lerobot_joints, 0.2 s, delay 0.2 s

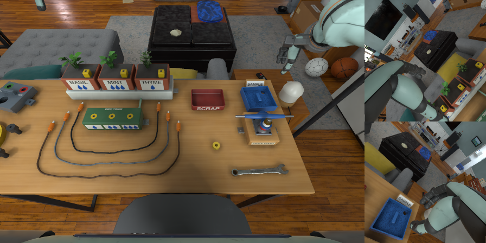R joints 74 82 -64 116 89 -84 91, 515 -296 211, -1 1 -100, 98 -18 -1, 35, tips 13 15 105, 20 62 105, 5 63 105. L joints 100 82 -60 107 121 -99 74, 492 246 400, 1 0 -100, -99 14 -1, 81, tips 13 10 103, 20 -89 104, 5 -89 105. Torso joints 350. Base. Head 0 54. Camera 108 0 539, 54 0 -84, 0 -100 0
{"right_j1.pos": 74.2, "right_j2.pos": 82.4, "right_j3.pos": -64.4, "right_j4.pos": 115.9, "right_j5.pos": 89.1, "right_j6.pos": -83.9, "right_j7.pos": 91.4, "right_grip.pos": 44, "right_thumb_x.pos": 12.8, "right_thumb_y.pos": 14.9, "right_thumb_z.pos": 104.7, "right_index_x.pos": 19.8, "right_index_y.pos": 62.5, "right_index_z.pos": 105.4, "right_middle_x.pos": 5.3, "right_middle_y.pos": 63.4, "right_middle_z.pos": 105.4, "left_j1.pos": 99.6, "left_j2.pos": 81.5, "left_j3.pos": -60.5, "left_j4.pos": 106.8, "left_j5.pos": 121.0, "left_j6.pos": -99.1, "left_j7.pos": 73.5, "left_grip.pos": 100, "left_thumb_x.pos": 12.7, "left_thumb_y.pos": 10.4, "left_thumb_z.pos": 103.3, "left_index_x.pos": 20.0, "left_index_y.pos": -88.9, "left_index_z.pos": 104.3, "left_middle_x.pos": 5.4, "left_middle_y.pos": -89.5, "left_middle_z.pos": 105.3, "t1.pos": 349.9, "forward.pos": 0.0, "left.pos": 0.0, "turn_left.pos": 0.0, "pan.pos": 0.1, "tilt.pos": 54.5}

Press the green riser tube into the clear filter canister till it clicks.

{"right_j1.pos": 76.4, "right_j2.pos": 71.7, "right_j3.pos": -72.2, "right_j4.pos": 108.3, "right_j5.pos": 87.2, "right_j6.pos": -100.3, "right_j7.pos": 124.8, "right_grip.pos": 15, "right_thumb_x.pos": 13.4, "right_thumb_y.pos": 26.7, "right_thumb_z.pos": 101.7, "right_index_x.pos": 19.3, "right_index_y.pos": 55.7, "right_index_z.pos": 104.4, "right_middle_x.pos": 5.2, "right_middle_y.pos": 56.1, "right_middle_z.pos": 103.4, "left_j1.pos": 84.6, "left_j2.pos": 88.8, "left_j3.pos": -58.5, "left_j4.pos": 120.1, "left_j5.pos": 110.1, "left_j6.pos": -83.1, "left_j7.pos": 67.4, "left_grip.pos": 100, "left_thumb_x.pos": 12.7, "left_thumb_y.pos": 10.3, "left_thumb_z.pos": 103.3, "left_index_x.pos": 20.0, "left_index_y.pos": -88.9, "left_index_z.pos": 104.3, "left_middle_x.pos": 5.4, "left_middle_y.pos": -89.5, "left_middle_z.pos": 105.3, "t1.pos": 349.9, "forward.pos": 0.0, "left.pos": -0.1, "turn_left.pos": 0.0, "pan.pos": -0.1, "tilt.pos": 54.4}
